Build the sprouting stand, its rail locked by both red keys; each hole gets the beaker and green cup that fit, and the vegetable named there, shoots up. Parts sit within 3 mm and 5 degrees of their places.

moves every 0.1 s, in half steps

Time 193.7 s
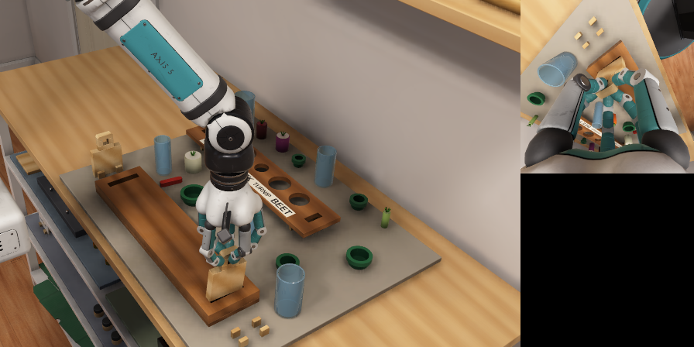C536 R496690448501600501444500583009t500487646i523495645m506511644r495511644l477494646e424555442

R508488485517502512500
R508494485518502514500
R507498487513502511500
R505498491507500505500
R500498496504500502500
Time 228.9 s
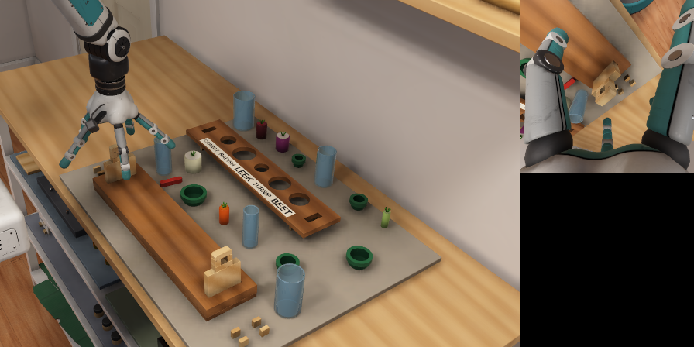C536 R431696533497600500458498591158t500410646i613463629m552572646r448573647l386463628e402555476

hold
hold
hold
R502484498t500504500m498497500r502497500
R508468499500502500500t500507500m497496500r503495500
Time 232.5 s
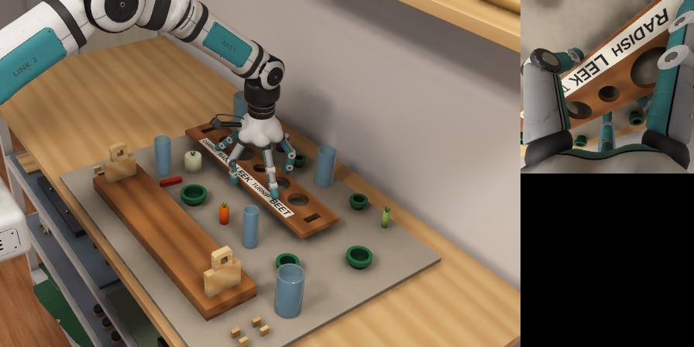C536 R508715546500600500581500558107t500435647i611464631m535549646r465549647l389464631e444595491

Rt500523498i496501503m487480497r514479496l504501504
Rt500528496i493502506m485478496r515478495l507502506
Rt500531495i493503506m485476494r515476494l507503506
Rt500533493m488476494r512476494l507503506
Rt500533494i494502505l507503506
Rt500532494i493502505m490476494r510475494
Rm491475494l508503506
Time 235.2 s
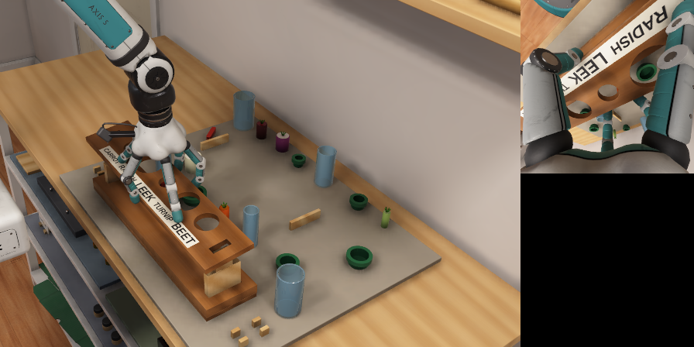C536 R463688493506600507580491559100t500435646i608464633m531544646r469544646l393464634e404548453

Rm499474494l506503505
hold
Rm500474495r500472494
R500500500
R502504502m501473495r499472494l508503506
R504506502
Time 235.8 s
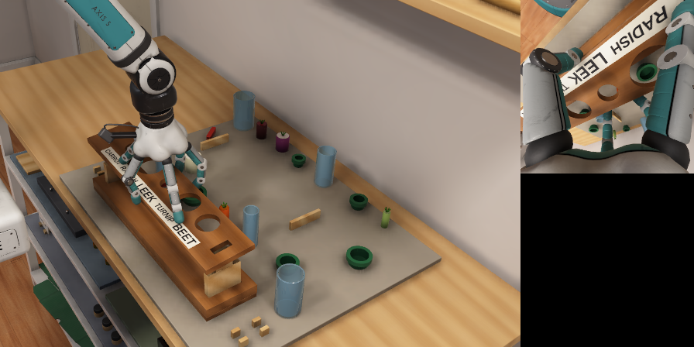C536 R464689494506600507580491559100t500435646i608464634m531544646r469544646l393464634e405548454

R502506500
R498506498m502473494r498472494l506503505
R494502501
R492500505500500502500
R493498507
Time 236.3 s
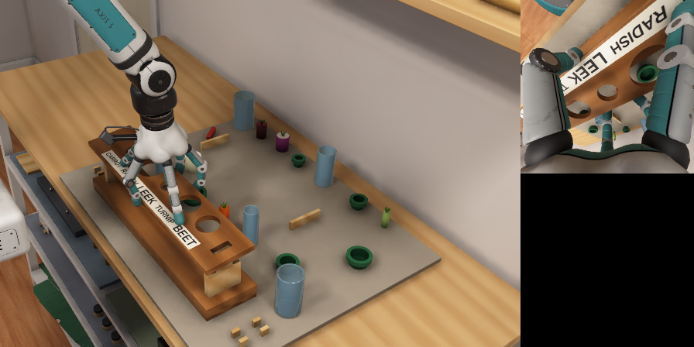C536 R463691495506600506580492559100t500435646i607464634m531544646r468544646l392464634e406549455

R493498507m503474495r497473494
R496500504
R500502502502498502500m504474495l507504506
R500502498
R501504494502500500500i494503505m505473494
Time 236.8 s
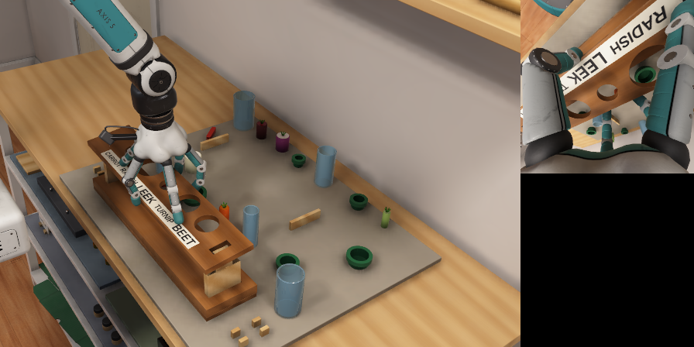C536 R463691496506600506580492560100t500434646i607464634m531544647r468543646l393463634e407549456

R503504490500502500500
R505500487
R505498487i494503505r497473494l507503506
R505498487
R505498487
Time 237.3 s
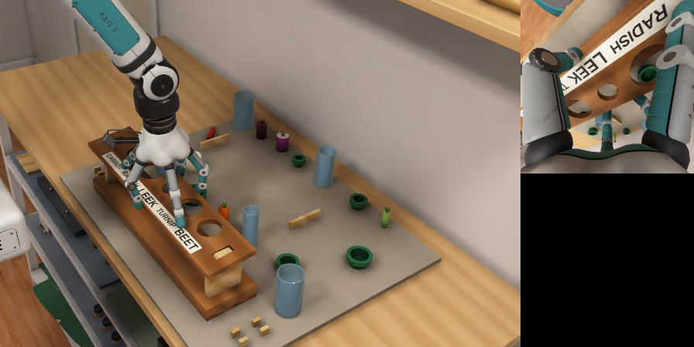C536 R464692494505600506580492560100t500434646i608463633m533543647r468543646l393464635e408550456

R507498487
R507500491
R504500496500502500500
R502500500500502500500
R502504502498502500500
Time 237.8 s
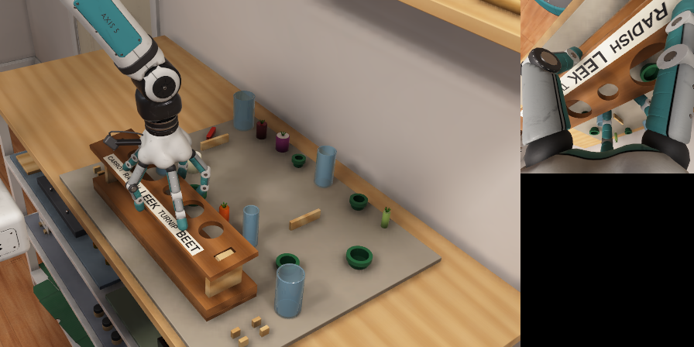C536 R465692493505600506580492559100t500434646i608463633m533543646r468543646l393464635e409550456

R498506504496502502500
R496508504494500505500
R496508502492500505500i495504505m502475495
R496508502492500503500
R496510502490500503500
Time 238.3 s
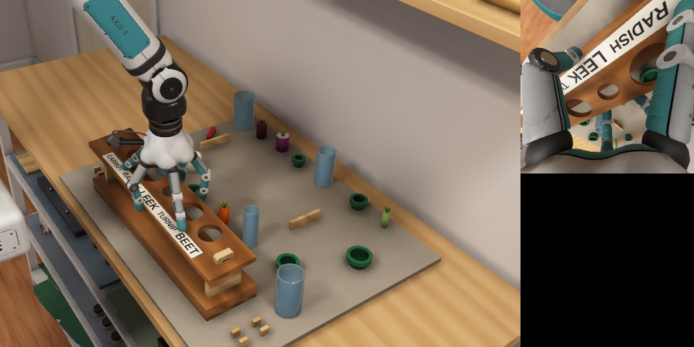C536 R465694494500600504580498559100t500433646i609462632m533542646r468543646l395465636e412551458

R496512500i493505506
R498514498
R498516496
R496518496i495504505
R500496500500500500500m483480494r516479494
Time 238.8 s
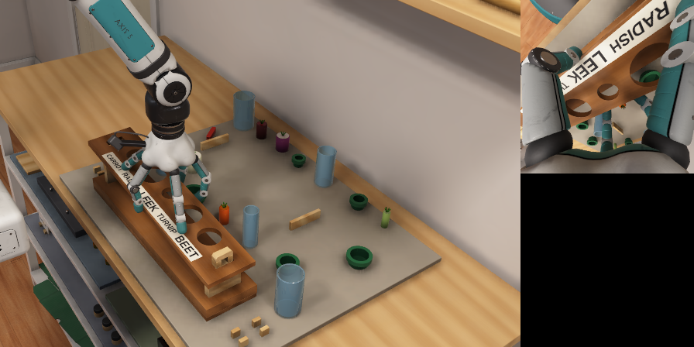C536 R465696495497600504580500560100t500433646i610462631m533542646r468543646l396466637e414552459

R500496500
hold
Ri494503505m489477494r512477494
hold
Rm492475494r509476494
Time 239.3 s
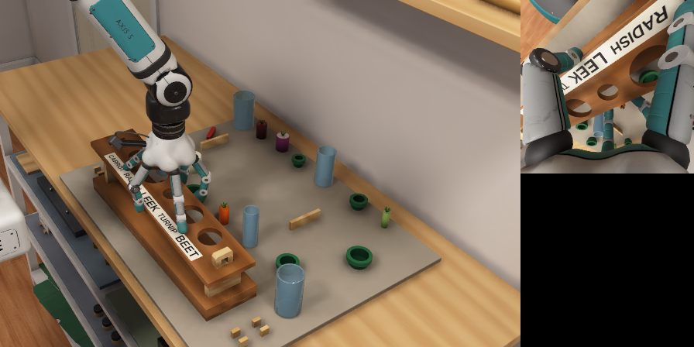C536 R465696495497600504580500560097t500435646i609465633m528544646r472544646l396466637e414552459

Rt500537493i494502505m491472493r510473493
R500502498498500498500t500539492m490470492r511471492
R498506498t500540491m490470491r511470491
R498508496498500498500t500541491m491470491r510470491
R500508496496500498500t500540491i493502506r509470491
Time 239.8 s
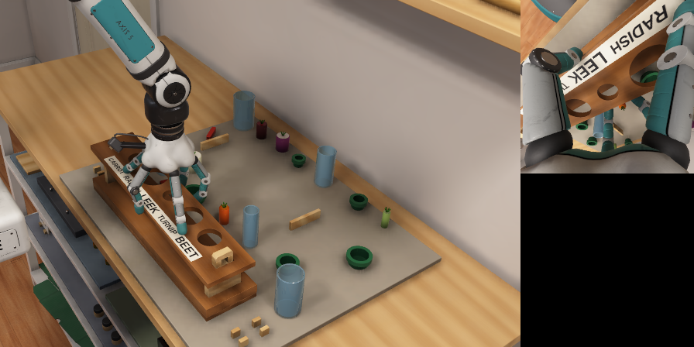C536 R464697495498600503580500560097t500434646i609464633m528544646r473543646l396466637e414553460

R500508498496500496500m492470491
R498508498i492503506r508470491
R498508498498500498500i491503507m493470492r507470492
R498508498496500498500
R498508498498500498500m494469492
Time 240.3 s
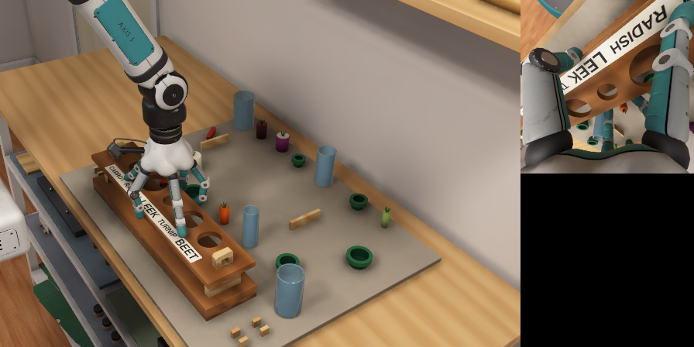C536 R464700495501600499580500560097t500434646i607465634m528543646r472543646l396465636e416554462

R500510496498502498500
R500512496m496469492r506471492
R498512496498500496500
Rm496469492r504470492
Rm484475491r515474491
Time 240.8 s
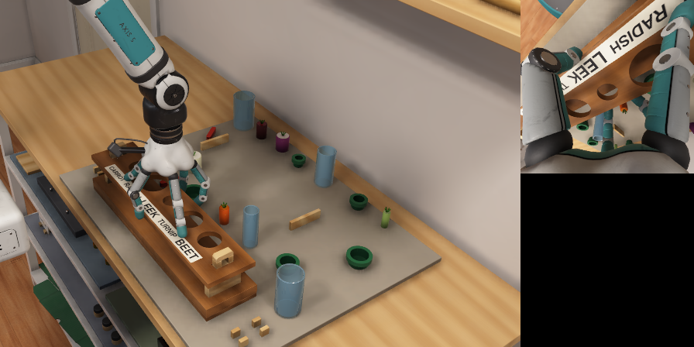C536 R464700495500600499580501560097t500434646i607464634m528543646r473543646l395465636e416554462

hold
R498510496t500521498i496502503m492487497r508486497l503501502
R498502496t500499500i500499500m502499500r499499500l500499500
R498498496m503499500r498500500
Rt500499500m503500500l501500500
R498498496t500499500i499500501r498500500l501500500
Rm502500500
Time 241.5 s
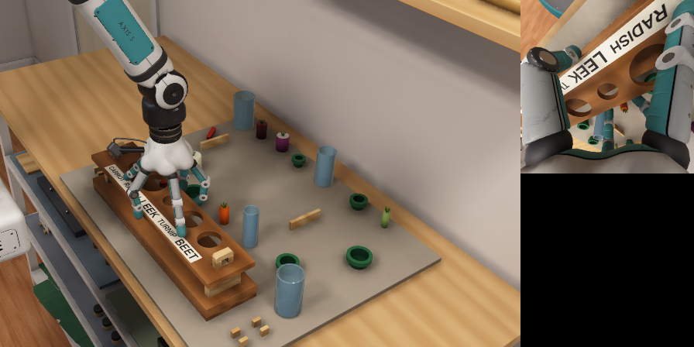C536 R464700495501600498580500559101t500431646i608464633m529545646r472545646l396465636e415554462

Rt500496500m504503500r496503500l499500500
Rt500493500i502500499m510509500r490509500l496500498
Rt500491500m514515500r484515499l494499495
R500494498t500490500i501501500r487514500l494499495
R500478498t500490500m508511500r491511500
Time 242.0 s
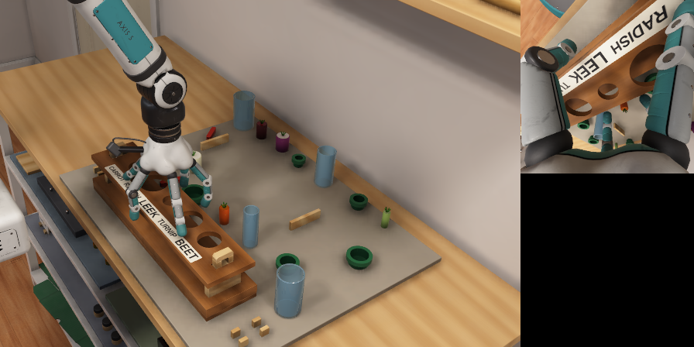C536 R464699495502600498580500560131t500422646i609464633m542558647r458558646l392465634e415554462

R500466498i505499496m505507500r495507500
R498464496i504499496l496499496
R498474498t500500501
R500486498t500502500i501499498
Rt500503500i502499498l497499497
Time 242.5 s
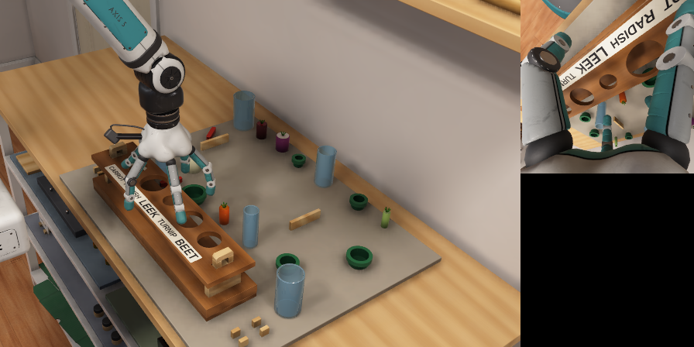C536 R464692495502600498580500560146t500416647i610465632m547565647r453564646l390464632e410551459

Rt500503500i502499498
Rt500503500
Rt500501500l498499498
Rt500499500i497501502m502502500r498502500l504501503
Rt500494500i487504509m504505500r496505500l514505510
Rt500492500i479507513m505507500r495507500l522507514
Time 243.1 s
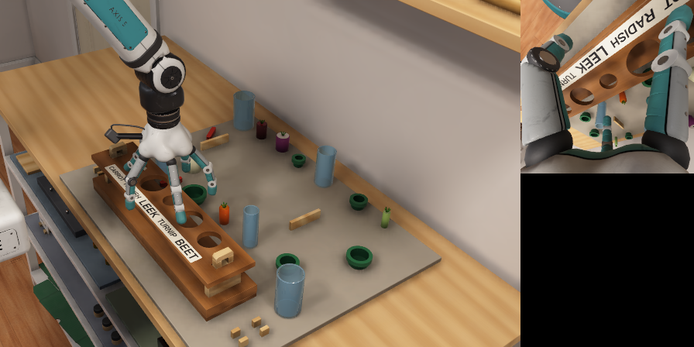C536 R464692495502600497580500560152t500416647i601467639m549568647r450568646l398467639e410551459

Rt500493500i481506510m504506500r496506500l520507511
hold
Rm501501500
Rl500500499
hold
R500494498t500504500i497501500m498497500r502497500l503501500
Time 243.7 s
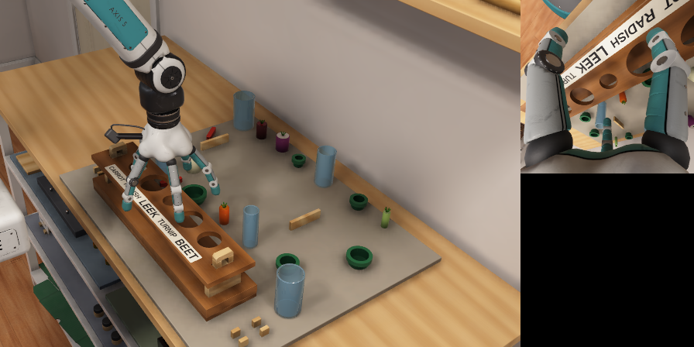C536 R464692495502600497580500560158t500410646i585472646m553573647r447573646l415473647e410551459

R500486500t500507500i494502500m496494500r504494500l506502500
R501480510500498500500t500510500i491503500m494492500r506492500l509503500
R503480532500492500500t500510500i490503500m494492500r507491500l510503500
R508486551500486500500t500509500i490503500m494492500r507491500l510503500
R509496565500482502500t500507500i490503500m494491500r507491500l510503500
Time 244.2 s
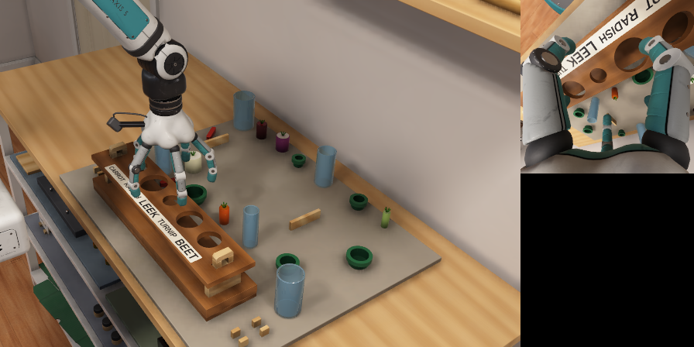C536 R465688502503600497577500564137t500423647i573476647m545562647r455561647l427476647e409551460

R512504571500478502500t500505500i489504500m493491500r507491500l510503500
R512506571500476500500t500505500i489504500m493491500r507491500l510503500
R511506569500476500500t500506500i489504500m493491500r507490500l510503500
R509506569502474502500t500507500i489503500m493491500r507490500l510503500
R511506569502472502500t500508500i489503500m493491500r507490500l510503500
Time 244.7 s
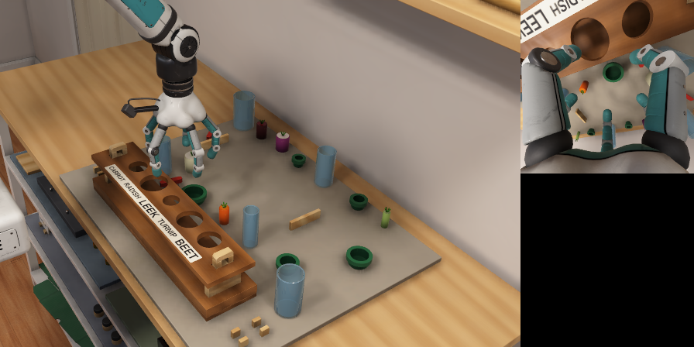C536 R468690522502600497560501580109t500432647i558481647m535549647r465548647l441481647e415557472

R511504569500472500500t500509500i489503500m493490500r507490500l511503500
R511504569500472500500t500509500i489504500m493490500r507490500l511504500
R509506569502470502500t500509500i489504500m493490500r507490500l511504500
R512506571502468502500t500509500i488504500m493490500r507490500l511504500
R511506569502470500500t500510500i488504500m493490500r507490500l512504500
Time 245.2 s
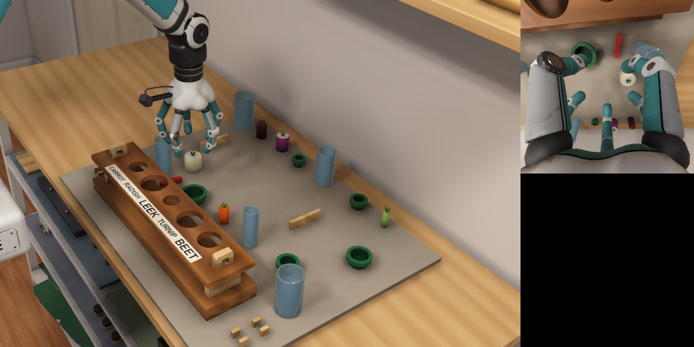C536 R471692543501600498535502594077t500446647i542486647m525535647r475534647l456486647e419565483

R509506569502470500500t500511500i488504500m493490500r507490500l512504500
R509504569502470502500t500511500i493502500m497495500r503496500l512504500
R512504571500470502500t500511500i495502500m497495500r503496500l506502500
R512506571500470500500t500511500i496501500m498497500l505502500
R511506569502472500500t500511500
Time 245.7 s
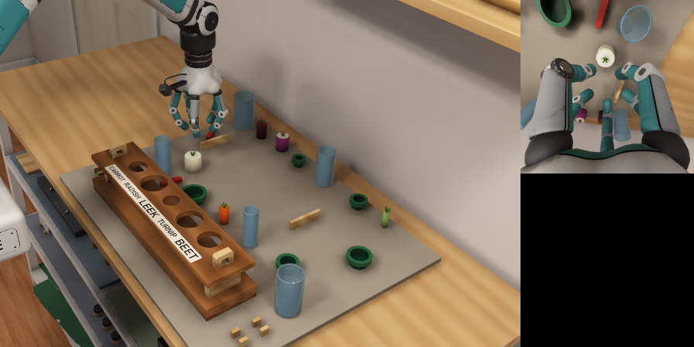C536 R474694563501600498507502600052t500462647i531490647m519526647r482525647l469490647e423577494

R511504569502474500500t500506498i490503497m494492497r506492497l510503496
R511504569502474500500t500501500i499500500m499499500r500499500l501500500
R509506569502474500500t500502500l500499500
R511508569502476500500i503499501r498503501
R511514569502478500500l498499500
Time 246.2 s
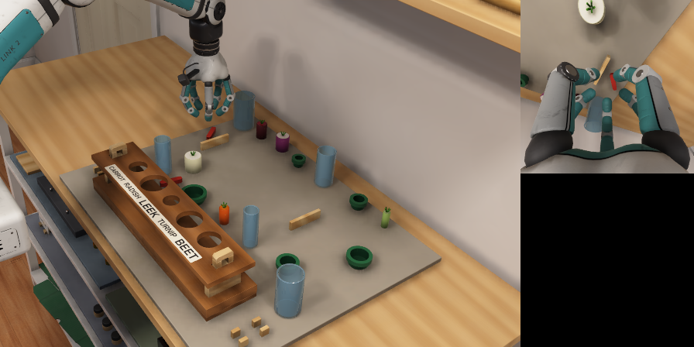C536 R477697583501600499482502598043t500469647i528491647m517523647r483523646l473491647e426593505

R509526561502480502500l499500500
R507542550502486500500
R508550533502492500500
R504550516
R500542504
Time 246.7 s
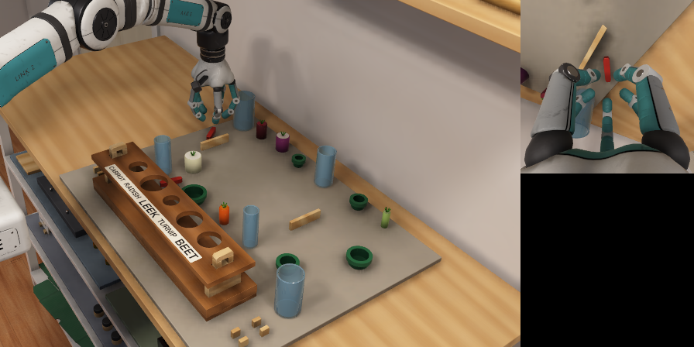C536 R479708596500600499471501596044t500470647i528491647m517524647r483524647l472491647e428615513

R498528498
R498514496
R500502498
hold
hold
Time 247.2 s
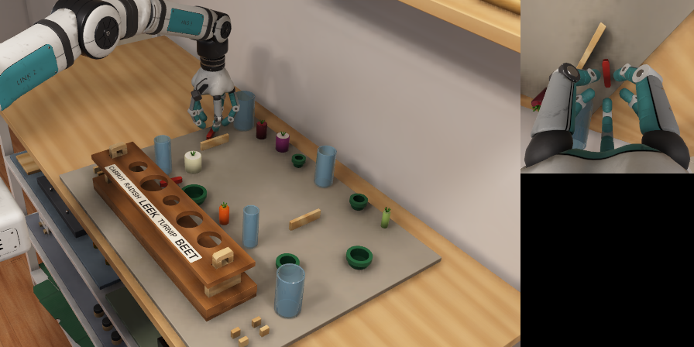C536 R479713596500600499471501596044t500470647i528491647m517524647r483524647l472491647e428618513

hold
hold
hold
R499496494
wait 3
Ri501500500m497496500r499501500l505502500
hold
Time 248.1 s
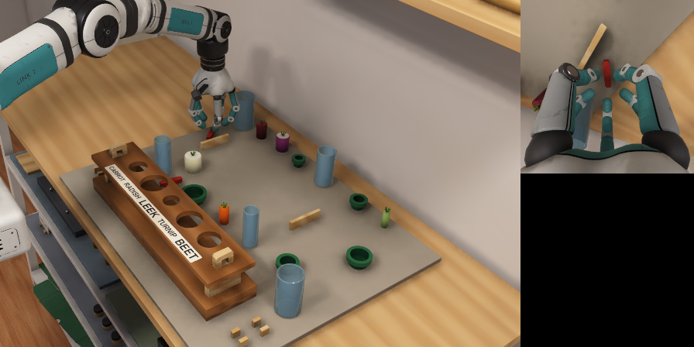C536 R479712596500600499471501596043t500470647i528491647m517524647r483524647l472491647e428617513

hold
hold
Rl501500500
hold
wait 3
R498480496
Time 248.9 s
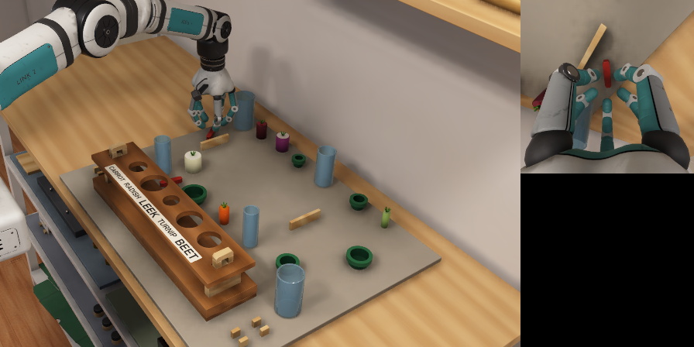C536 R479712596500600499471501596041t500470647i529491647m515520647r482525647l477492647e428617513

R498460496
R498434498
R500422498
R500436496
R500460496
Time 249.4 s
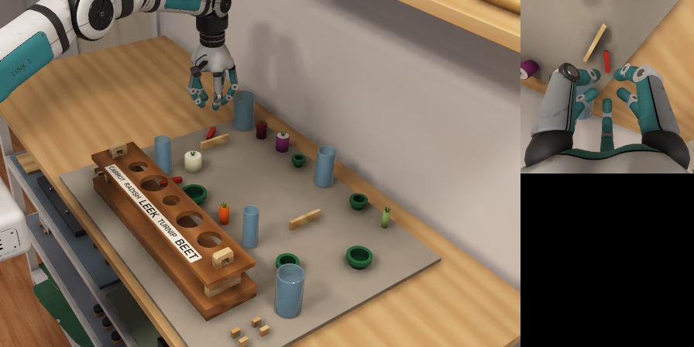C536 R479696596500600499471501596041t500470647i529491647m515520647r482525647l477492647e427609511

R500480496
hold
R498498496
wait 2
R500490496
hold
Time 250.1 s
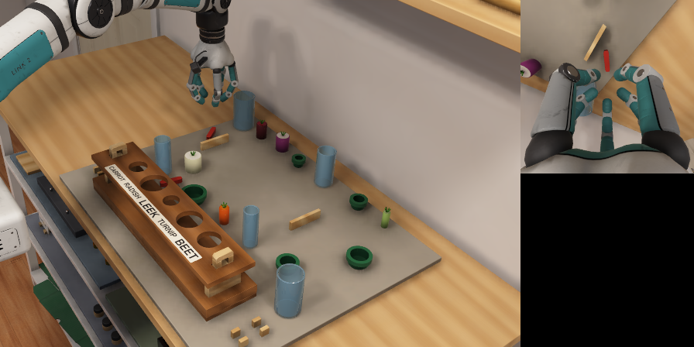C536 R479694596500600499471501596041t500470647i529491647m515520647r482525647l477492647e427607511

R498524498
R498564498
R498576498
R500566498
R500544496
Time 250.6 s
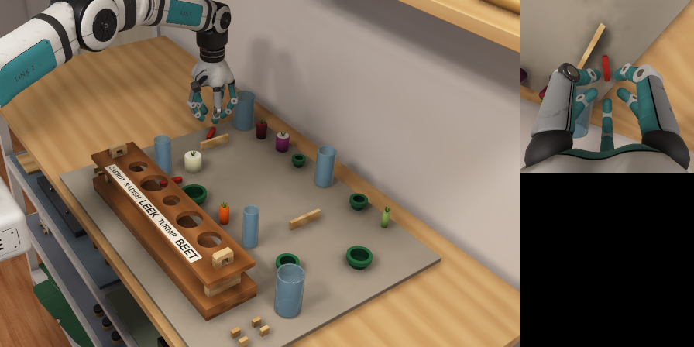C536 R479709596500600499471501596041t500470647i529491647m515520647r482525647l477492647e428616513

R500526496
R498510496
R498502496
hold
hold
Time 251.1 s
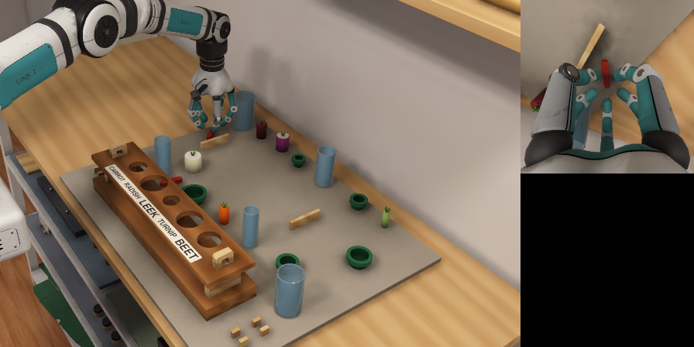C536 R479713596500600499471501596041t500470647i529491647m515520647r482525647l477492647e428618513

R500506498500498500500
R500516498
R498520496500498500500
R498518496
R498516496
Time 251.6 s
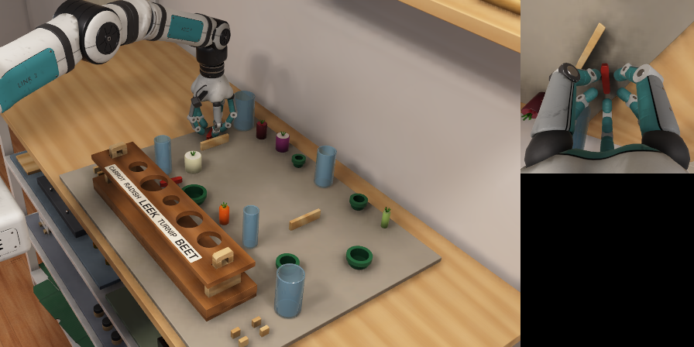C536 R479718596500600499470501595041t500470647i529491647m515520647r482525647l477492647e428621514

R500512498
R500506498
hold
hold
R500496496m499501500r500500501
R500492496
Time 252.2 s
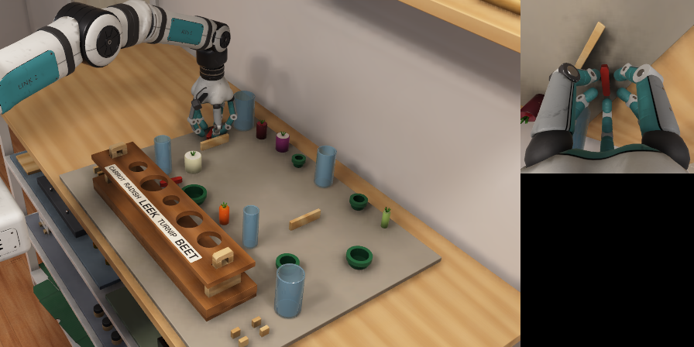C536 R479719596500600499470501595041t500470647i529491647m514520647r482525647l477492647e428622514

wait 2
Rr500500499
Rm501499500
hold
Rm497494500r505494500l506502500
Rr504494500
Rm496495500r504494500l506502500
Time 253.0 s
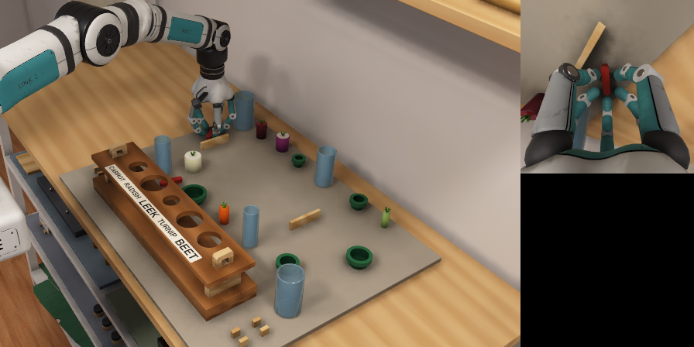C536 R479718596500600499470501595034t500470647i529491647m512516647r485520647l481494647e428622514

Rm496495500l506502500
Rm496495500l506502500
Rm496495500r501499500l506502500
Rm495494499l507502499
Rm495493497l508503497
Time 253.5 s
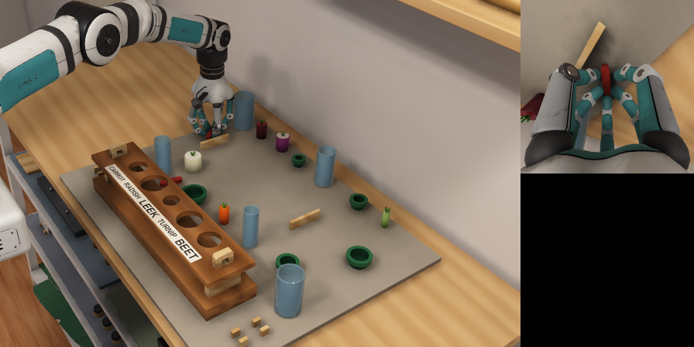C536 R479718596500600499470501595028t500470647i529491647m508510648r487518647l487496648e428622514

Rm494492496l509503497
Rm493491495l509504496
Rm493492495
Rl508505496
Rm492493495
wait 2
R497488494
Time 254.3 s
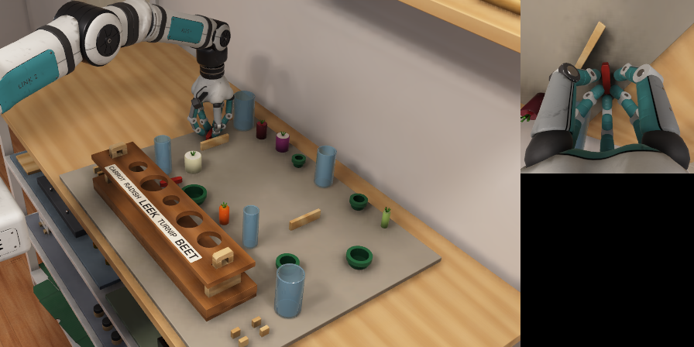C536 R479718596500600499470501595027t500470647i529491647m508509648r487518647l489495648e428622514

R493472491
R478462482502494500500
R460462468502486502500
R451466457502484502500
R444466450502478502500
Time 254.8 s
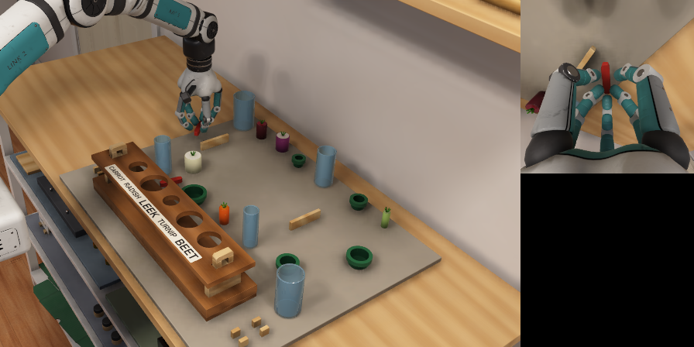C536 R470709589499600501460499592027t500470647i529491647m508509648r487518647l489495648e425602510

R434466443502472502500
R425464436502466502500
R416460429504460502500
R410458425506456503500
R407458421504454504500
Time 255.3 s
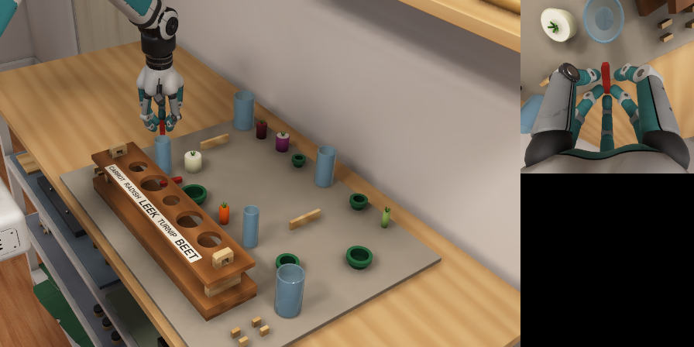C536 R448699571497600505430494571027t500470647i529491647m508509648r487518647l489495648e414575498

R407458419504454502500
R407458421504456502500
R411460423504460502500
R420472432504468502500
R436486445502476502500
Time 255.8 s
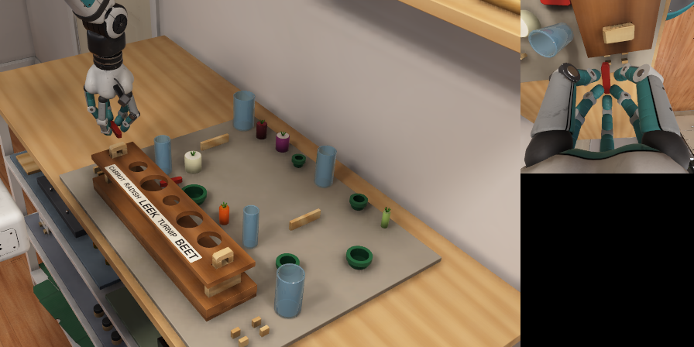C536 R424690551494599509409491541027t500470647i529491647m508509648r487518647l489495648e400556480

R462504468
R487516487500496502500
R498514496
hold
hold
R500498496t500497500i503499500
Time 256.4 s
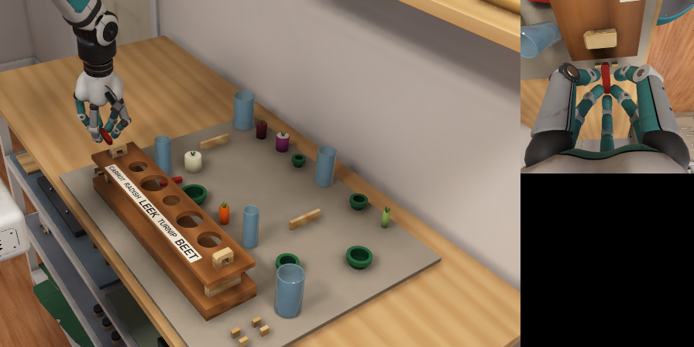C536 R421692548493599509408491537027t500470647i529491647m508509648r487518647l489495648e399555479

Rt500485500i508497500
Rt500485500
Rt500485500i508497500
Ri509497500
Ri509497500
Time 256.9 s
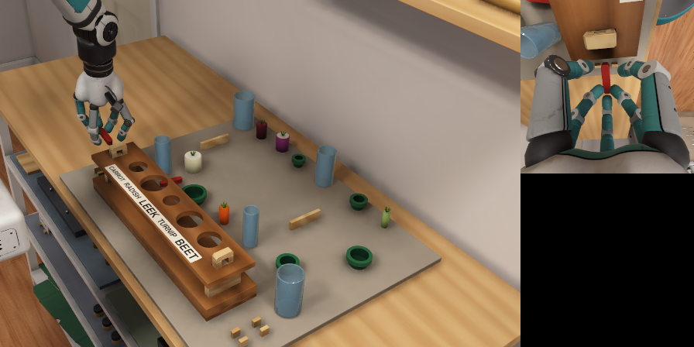C536 R421692548493599509408491538038t500452647i538487647m508509648r487518647l489495648e399555479

Ri508498500
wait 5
R500498498
hold
hold
R503502492500500498500
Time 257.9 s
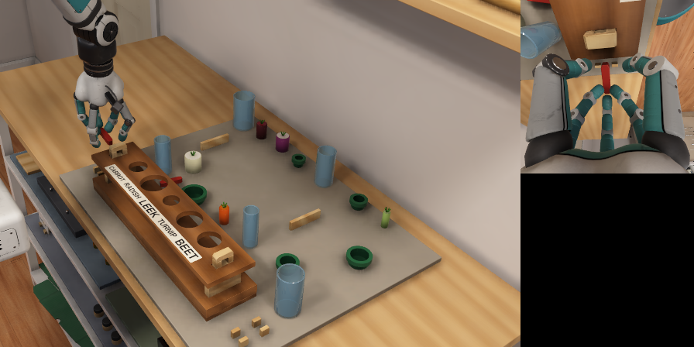C536 R421692548493599509408491538039t500451647i546485647m508509648r487518647l489495648e399555479

R506504485498498498500
R510506483
R510506483
R508504483
R508502485
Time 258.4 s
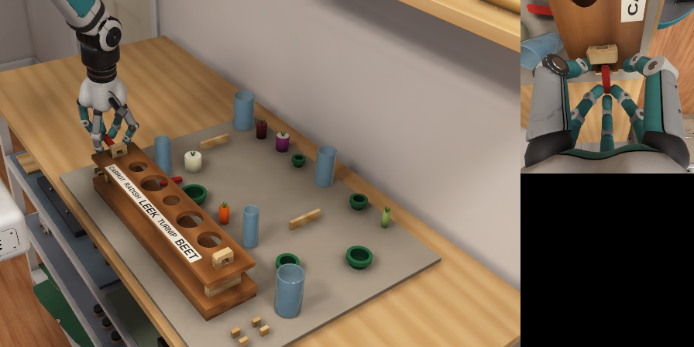C536 R424694545494600507407492537039t500451647i546485647m508509648r487518647l489495648e400555478

R508502485
R508500485
R508498485
R508498483498500498500t500500499
R506500485494500497500t500501499
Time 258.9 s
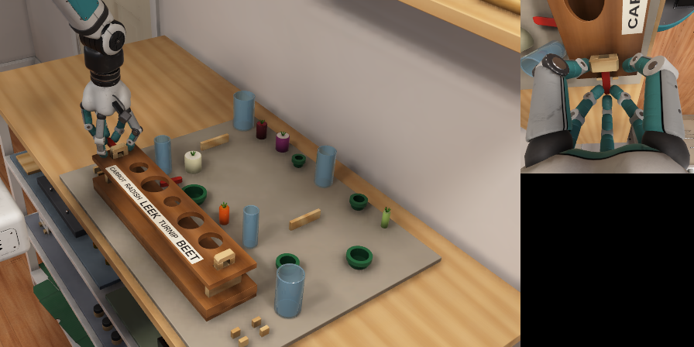C536 R426695542494600507407492537039t500451647i546485647m507509648r487518647l488496649e401555477

R505502487491500493500
R505504487491500493500m494491494l510502495
R505502487491500493500
R506502485491500495500t500499501
R508504485494500497500r502497499
